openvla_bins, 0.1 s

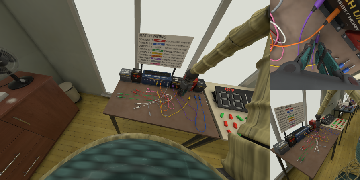R 437 33 853, 0 68 74, 97 -19 18, 14. Base. Camera 698, 0 -67 -74

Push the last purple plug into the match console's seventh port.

128 128 130 128 128 128 32 128 128 128
